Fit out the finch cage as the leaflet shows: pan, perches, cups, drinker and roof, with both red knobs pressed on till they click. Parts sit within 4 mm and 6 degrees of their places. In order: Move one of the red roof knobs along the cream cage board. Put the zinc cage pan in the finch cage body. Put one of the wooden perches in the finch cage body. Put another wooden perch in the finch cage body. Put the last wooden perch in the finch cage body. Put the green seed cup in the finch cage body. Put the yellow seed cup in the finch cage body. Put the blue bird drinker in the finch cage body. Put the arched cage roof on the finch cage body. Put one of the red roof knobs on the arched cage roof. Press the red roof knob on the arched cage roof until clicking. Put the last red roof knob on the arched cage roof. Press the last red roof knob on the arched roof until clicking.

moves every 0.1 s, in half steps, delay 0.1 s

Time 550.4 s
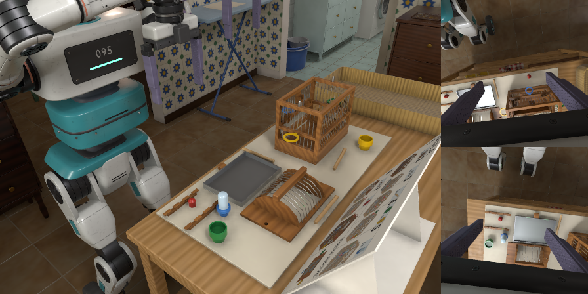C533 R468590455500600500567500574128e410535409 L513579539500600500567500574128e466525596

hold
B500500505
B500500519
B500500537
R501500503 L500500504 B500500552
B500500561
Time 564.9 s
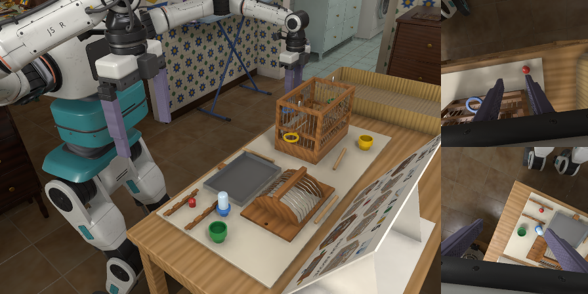C533 R457589402500600500543500590128e392547375 L555636544501600500566499575045e496561590

L432450423e500476489
L426470416e503476482
L421490412499498502500
L420508409
L421520407
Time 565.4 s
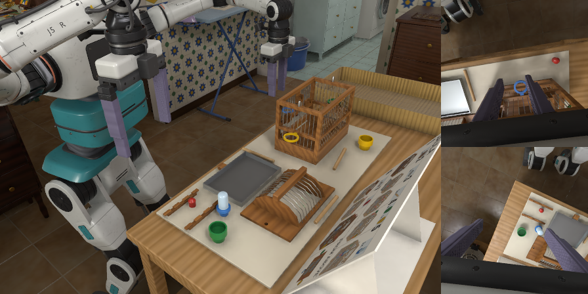C533 R457589402500600500543500590128e392547375 L536627522501600501566499575045e497556585

L420530409e517492448
L420536411
L421540412
L423544413500498500500
L423546413
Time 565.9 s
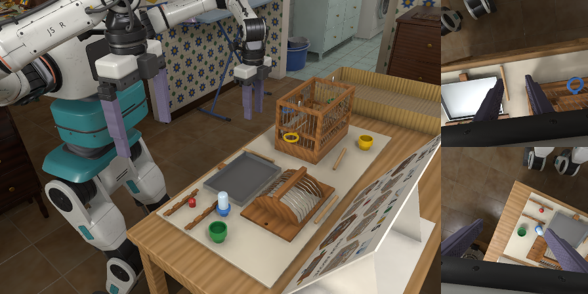C533 R457589402500600500543500590128e392547375 L514636497501600501566499576045e502556567

L423544413e511510416
L428542417497500501500e505512413
L440542430e500514425
L452540444e498516436
L468528463
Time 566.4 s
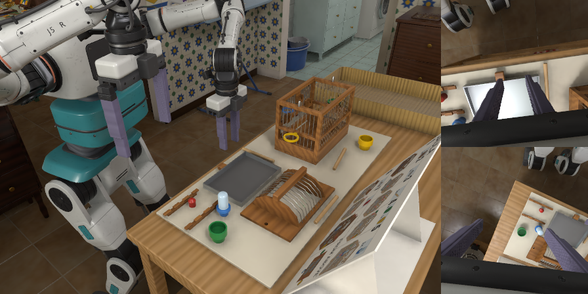C533 R457589402500600500543500590128e392547375 L496648476500600501565499576045e503559545

L480518479
L491508490
hold
hold
hold
L500506500
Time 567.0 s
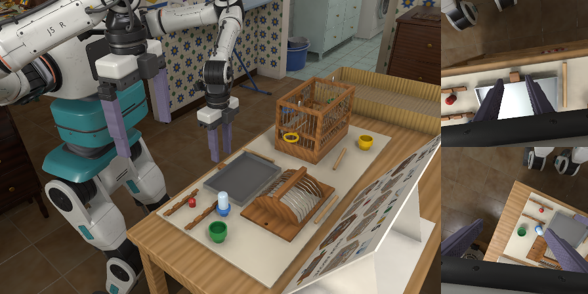C533 R457589402500600500543500590128e392547375 L492652471500600500565499576045e503560542

L502514501500498500500
L501526503
L501536503499500502500
L500540500
L500538500
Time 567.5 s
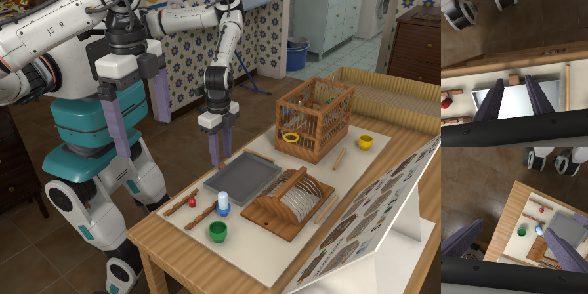C533 R457589402500600500543500590128e392547375 L492659472499600500565500576045e504565541

L500528500
L500518500498500499460
L500508500498500499460
L500502500500500500460
L500500500
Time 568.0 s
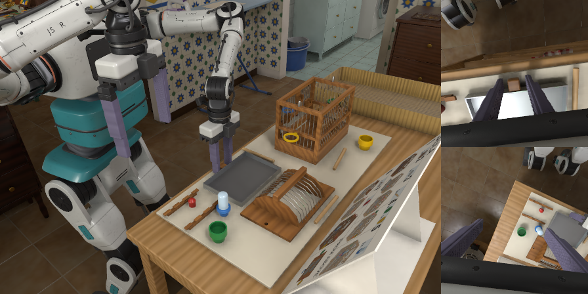C533 R457589402500600500543500590128e392547375 L492664472500600500565501576024e504568541

L500500500500500500476
hold
L500498500
L498486506
L495468513
L489450532e500460532
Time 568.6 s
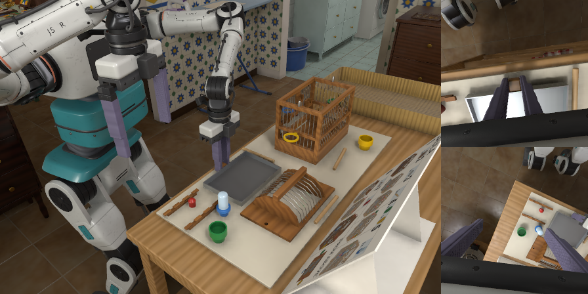C533 R457589402500600500543500590128e392547375 L492662473500600500565501576024e504566542

L481442553
L477452577
L475468598
L479486615
L489496623e481494620
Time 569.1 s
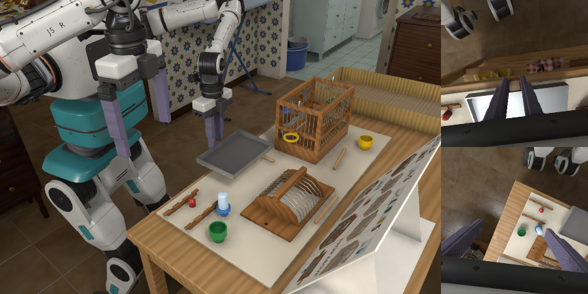C533 R457589402500600500543500590128e392547375 L486650492500600499565501576024e503558565

L503502624e469502628
L519506624e455514631
L535510620
L548510615
L564512608
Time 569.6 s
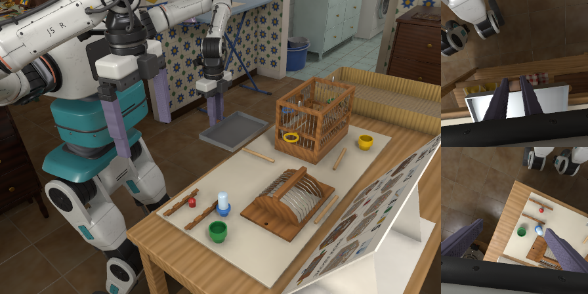C533 R457589402500600500543500590128e392547375 L492652528499600499565502576024e489563601

L575514602
L583512594
L585512584
L568508562
L544506540
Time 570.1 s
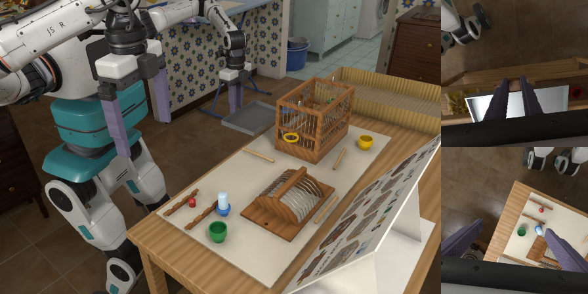C533 R457589402500600500543500590128e392547375 L511655551499600499565502576024e476570615

L523502518
hold
hold
hold
L509504493
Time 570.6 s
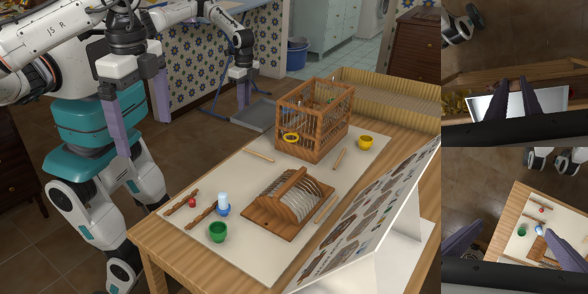C533 R457589402500600500543500590128e392547375 L514655553500600500565500576023e476570615

L517510485
L529518475501502498500
L540524466
L543524464499500497500
L541518463
